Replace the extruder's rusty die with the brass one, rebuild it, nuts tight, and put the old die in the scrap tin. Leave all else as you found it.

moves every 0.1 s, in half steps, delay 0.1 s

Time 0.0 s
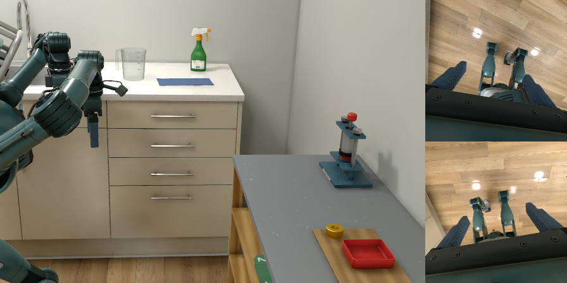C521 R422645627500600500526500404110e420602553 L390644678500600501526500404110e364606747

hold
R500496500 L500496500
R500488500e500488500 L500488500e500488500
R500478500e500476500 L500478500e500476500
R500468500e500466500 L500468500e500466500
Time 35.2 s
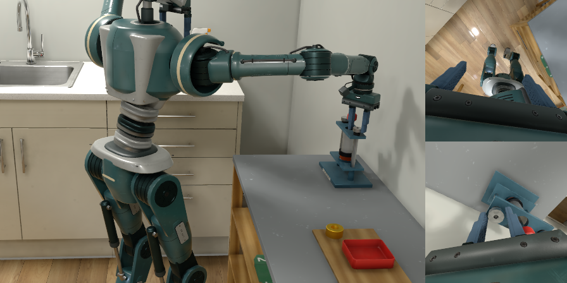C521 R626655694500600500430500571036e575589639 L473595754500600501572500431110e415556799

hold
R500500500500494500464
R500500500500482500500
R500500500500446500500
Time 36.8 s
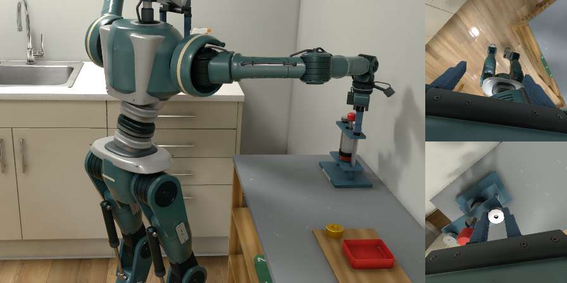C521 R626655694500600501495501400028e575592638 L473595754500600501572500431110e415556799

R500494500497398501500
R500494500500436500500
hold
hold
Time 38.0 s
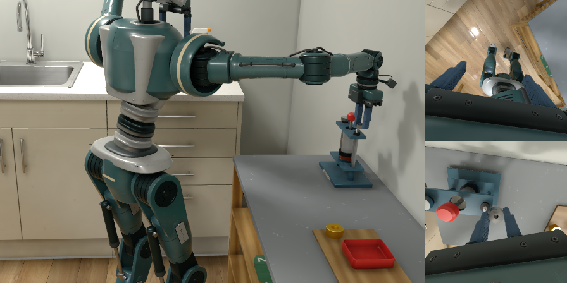C521 R628651683500600500533500406028e573592630 L473595754500600501572500431110e415556799

R512566426500560500500
R511578435498562499500
R510584445498562499500e493518484
R506590455501562498500e499518495
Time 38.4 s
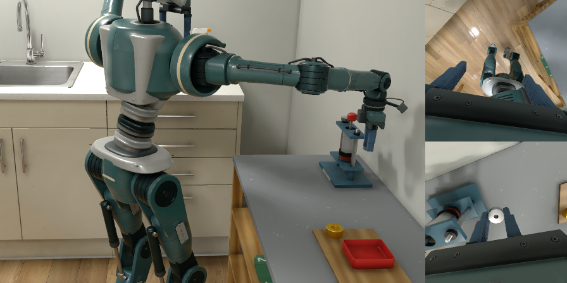C521 R630666668500600500488500401028e571596624 L473595754500600501572500431110e415556799

R506592464501562498500e505520508
R505596473500558500500
R503596483500554500500
R502588489501546498500
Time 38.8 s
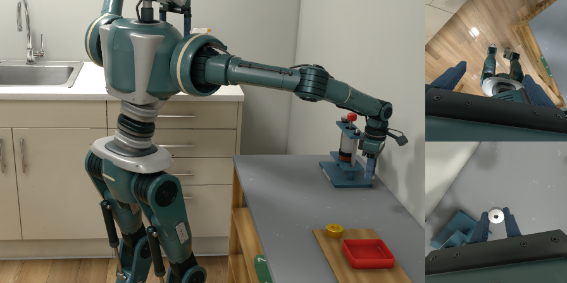C521 R631687661499600500445500416028e573602628 L473595754500600501572500431110e415556799

R501574494499534497500
R501552498500518500500
R499532502500506500500
R499516502
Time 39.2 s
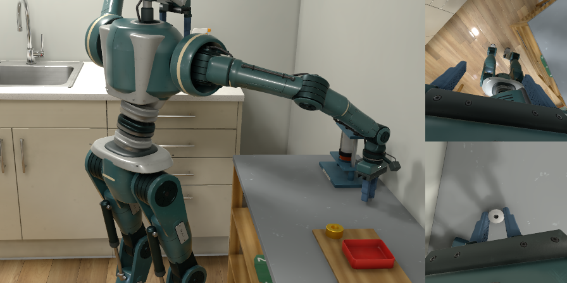C521 R632702659499600500429500430028e573608633 L473595754500600501572500431110e415556799

R500504500
hold
hold
R500502500500498500514
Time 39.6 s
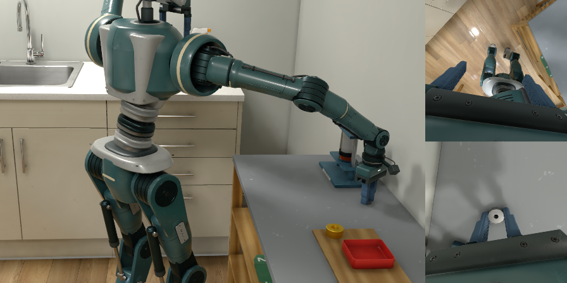C521 R632703660500600500429500430028e573609633 L473595754500600501572500431110e415556799

hold
R500500500500500500500
hold
R500492500
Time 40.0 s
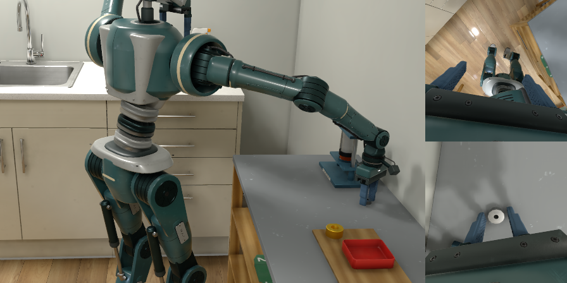C521 R632703660500600500429500430042e573609633 L473595754500600501572500431110e415556799

R500482500
R501462503500508500500
R499440506500524500500
R497420517500540500500
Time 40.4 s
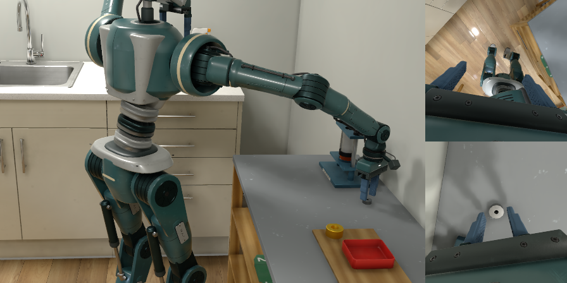C521 R632695660500600500424500436042e573605629 L473595754500600501572500431110e415556799

R494410529500550500500
R492406540500558500500
R494408545500564500500e501464498 Le500502500
R492412551500568500500
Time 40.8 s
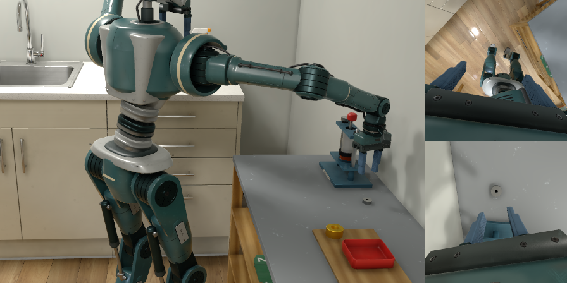C521 R630675668500600500404500473042e572597626 L473595754500600501572500431110e415556799

R491414558500568500500
R489418561500566500500
R489420565500566500500
R489430568500560500500
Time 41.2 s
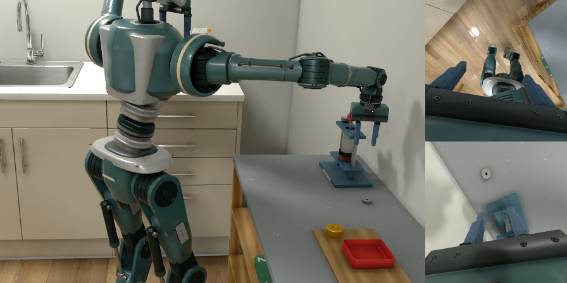C521 R628656681500600500402500522042e573591630 L473595754500600501572501431110e415556799

R489442568500552500500
R491468558500540500500
R493500538500526500500
R498516520502514501500
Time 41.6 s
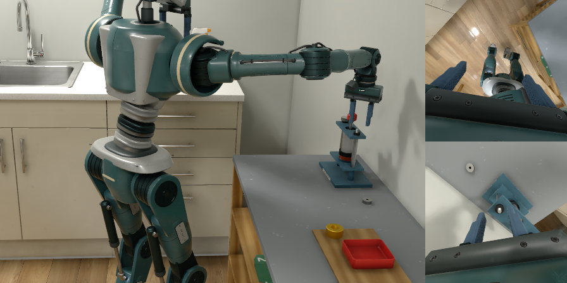C521 R626649693500600500414500550042e575588638 L473595754500600501572500431110e415556799

R499510506502506501500
hold
R500500500
hold
R500510500500500500494
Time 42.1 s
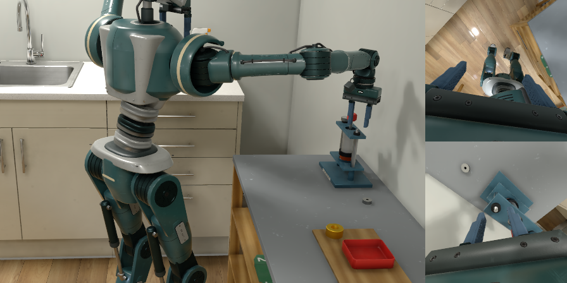C521 R626650694500600500415499553042e575588639 L473595754500600501572500431110e415556799

R500526500e499498502
R500536500e499502502
R500532500e500512500
R500522500e500510500
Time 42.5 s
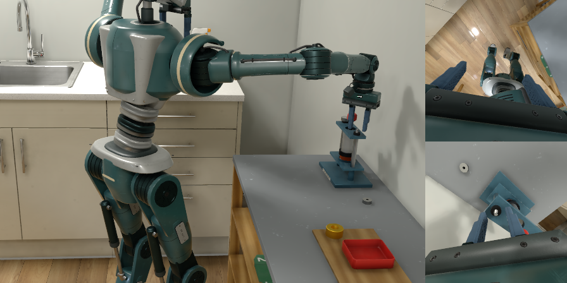C521 R626656694499600500415499553036e576590639 L473595754500600501572500431110e415556799

R501510498499500497500
R500502500
R500500500500500500500
hold
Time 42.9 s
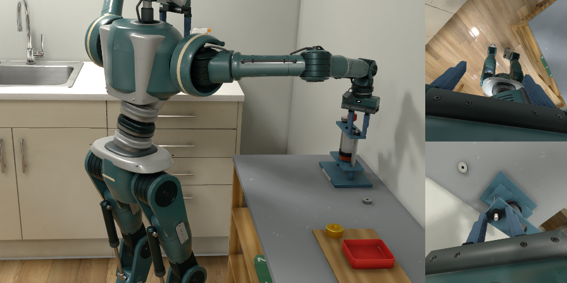C521 R626658694501600500415501553036e576590639 L473595754500600501572500431110e415556799

hold
R500500500500500500464
hold
hold
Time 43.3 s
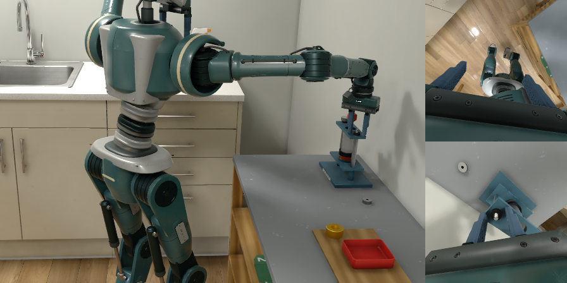C521 R626658694500600500415500553031e576590639 L473595754500600501572500431110e415556799

hold
hold
hold
R500496500
R500490500
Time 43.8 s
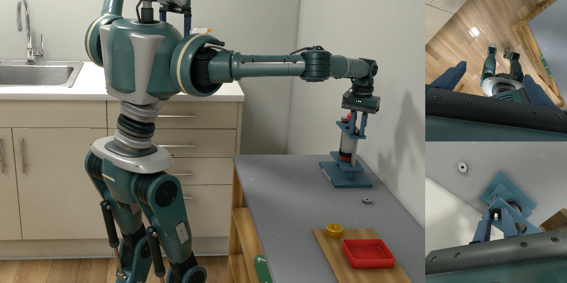C521 R626658694500600500415500553021e576590639 L473595754500600501572500431110e415556799

R500480500
R500470500
R488466497500506500500
R468472495500516500500
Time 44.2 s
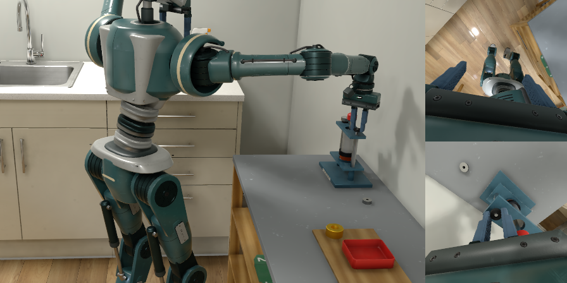C521 R626653694500600500415500553021e575588638 L473595754500600501572500431110e415556799

R445490490500528500500
R424514487500542500500
R413538485502552501500
R416556484501558503500
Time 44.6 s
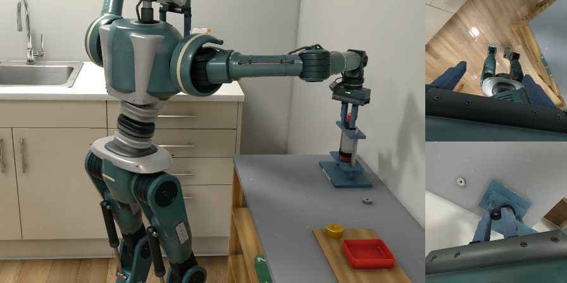C521 R612653692501600500431501573021e572589627 L473595754500600501572500431110e415556799

R425570485501562503500
R435580489500564500500
R443588489500564500500e496514491
R454592491500564500500
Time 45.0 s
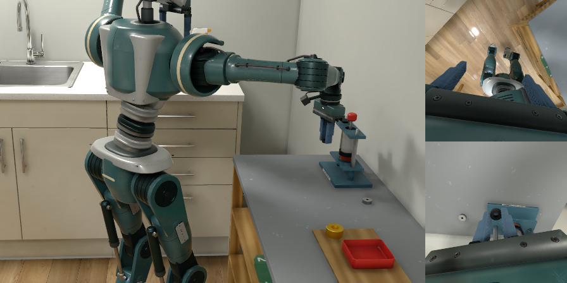C521 R597669689500600500471500596021e570593621 L473595754500600501572500431110e415556799

R466596494502562501500
R475600494500558500500
R483594497501550498500
R491584499501540498500
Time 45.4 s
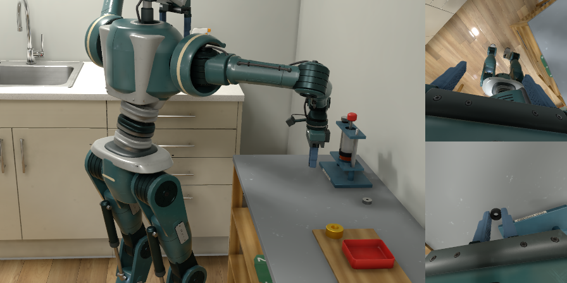C521 R590690687500600500515500599021e572598626 L473595754500600501572500431110e415556799

R497566498500528500500
R500546500
R500526500
hold
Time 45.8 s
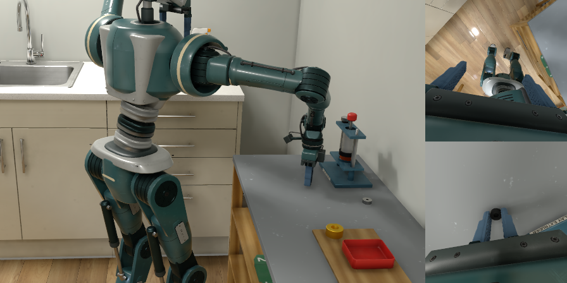C521 R589703687500600500532500595021e573602630 L473595754500600501572500431110e415556799

hold
hold
R500504500500500500521
hold
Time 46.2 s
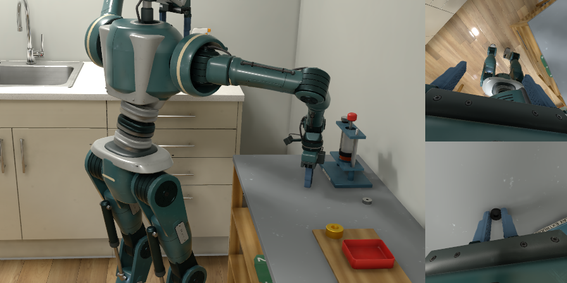C521 R589703687500600500532500595025e573602630 L473595754500600501572500431110e415556799

hold
hold
R502500501
R502492501
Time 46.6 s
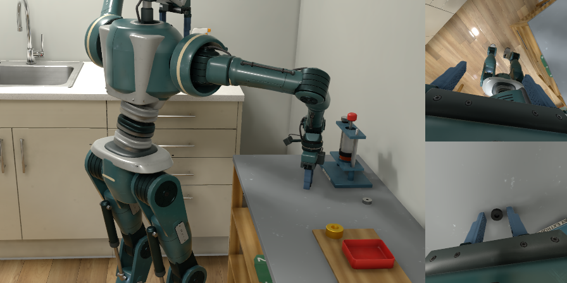C521 R589703687500600500532500595041e573602630 L473595754500600501572500431110e415556799

R501478503
R501456503500510500500
R502434501500522500500
R506412506500534500500
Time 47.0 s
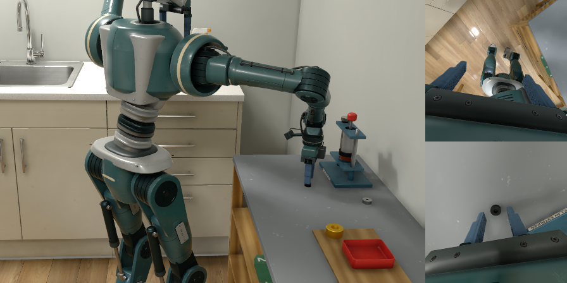C521 R589694688500600500539500592042e572600626 L473595754500600501572500431110e415556799

R508398510500542500500
R514392515500548500500
R518392520500552500500
R525394529500554500500
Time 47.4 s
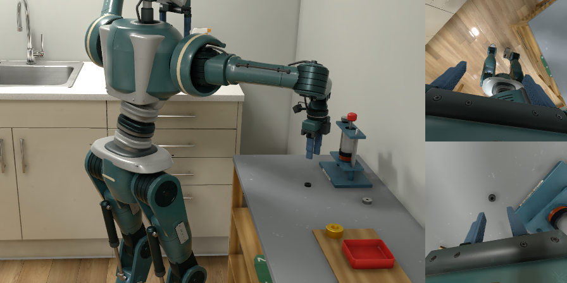C521 R592671691501600500568499573042e570595621 L473595754500600501572500431110e415556799

R530398535500556500500
R540404543500558500500e512466538
R546410548500558500500
R552420557500558500500
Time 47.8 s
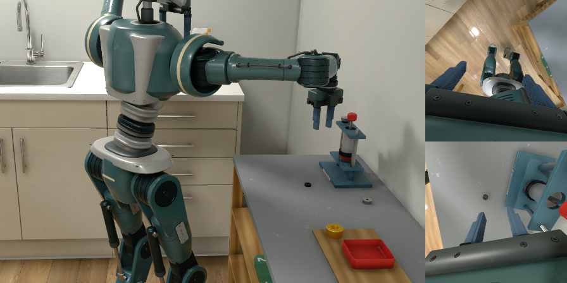C521 R600650699501600500593499537042e573588629 L473595754500600501572501431110e415556799

R559434566500556500500
R565450574500554500500
R570470577500552500500
R568506573501548498500
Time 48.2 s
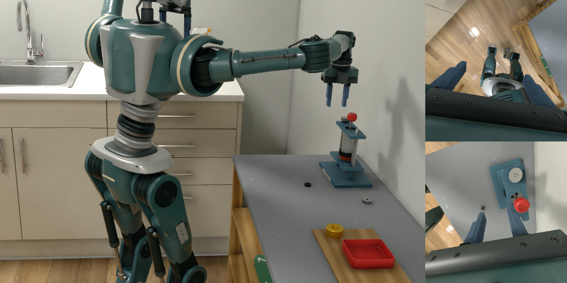C521 R614638715499600500600501497042e576583650 L473595754500600501572501431110e415556799

R561536565499542497500
R541552541499532497500
R521552520501522498500
R510534503
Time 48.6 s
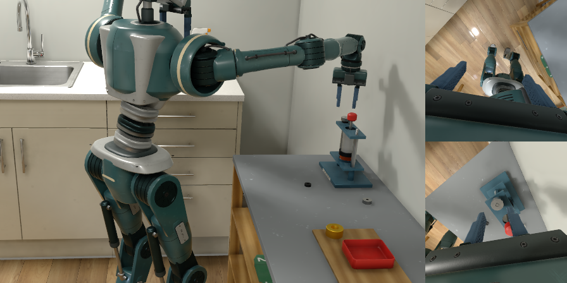C521 R623647725500600500596500472042e576588666 L473595754500600501572500431110e415556799

R503512499501502498500
hold
R500500500
R500502500
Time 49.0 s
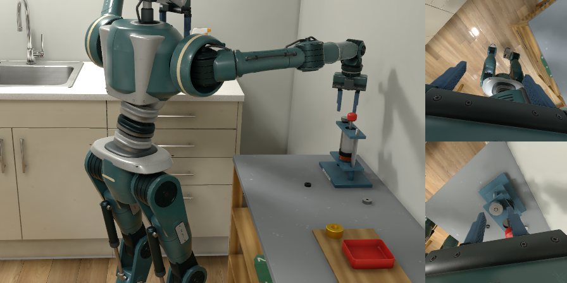C521 R623649725500600500596500470042e576589666 L473595754500600501572500431110e415556799

R498516499
R498532499
R498534499
R500528500500498500500
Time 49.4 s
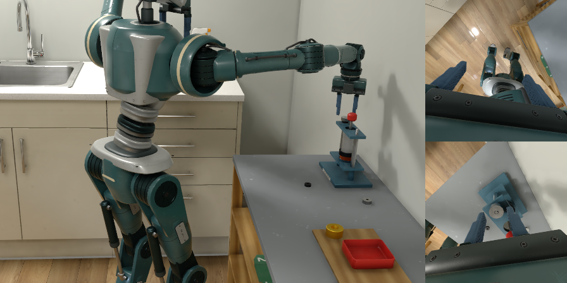C521 R623654725500600500596500471042e576591666 L473595754500600501572500431110e415556799

R500516500
hold
R500500500
hold
R500500500500500500460
R500500500500500500460
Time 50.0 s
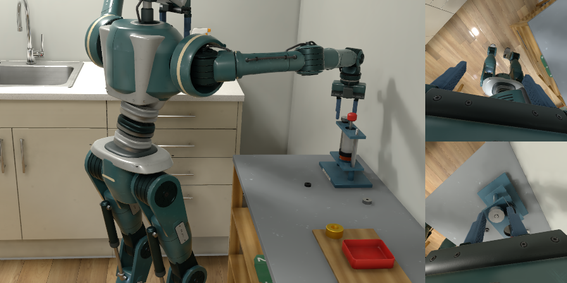C521 R623656725500600500596500471041e576592666 L473595754500600501572500431110e415556799

R501500498500500500460
hold
hold
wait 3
R500500500500492500500
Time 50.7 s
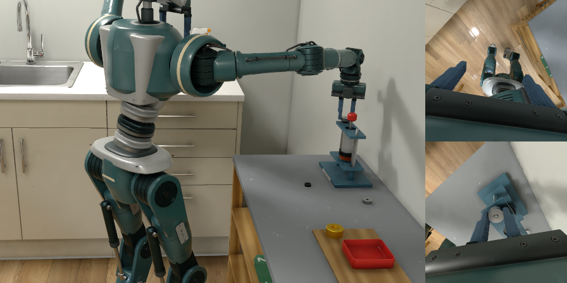C521 R623656725500600500596500471027e576592666 L473595754500600501572500431110e415556799

R500500500499452502500
R500500500497406501500
R500500500497386501500e497496501
R500500500499384502500
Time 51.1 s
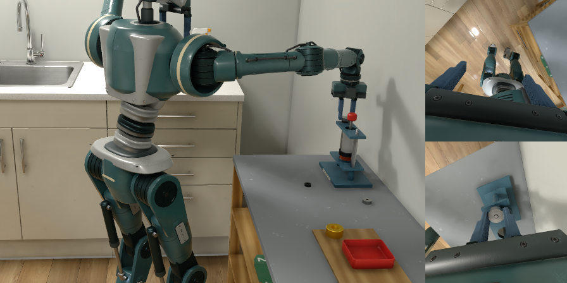C521 R623656725500600500598500517027e576592666 L473595754500600501572500431110e415556799

R498500499497382501500
R498500499497382501500
R498500499497382501500
R498500499499382502500
